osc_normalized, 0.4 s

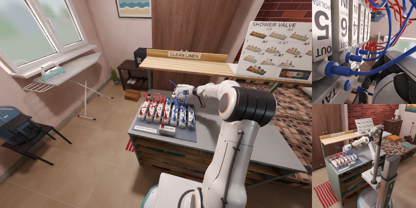R 771 165 972, 75 30 -59, -37 93 1, 0, tips 24 52 154, 27 78 156, 9 64 89, -14 61 79, -32 59 72. Base. Head 14 43. Camera 22 176 1541, 71 17 -69, 23 -97 0

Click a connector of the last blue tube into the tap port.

[0.000, -0.001, -0.013, 0.040, 0.015, 0.002, 1.00, -0.003, -0.014, 0.013, -0.002, 0.010, 0.013, 0.000, 0.000, 0.000, 0.000, 0.000, 0.000, 0.000, 0.000, 0.000, 0.000, 0.000, 0.000, 0.000, 0.000]
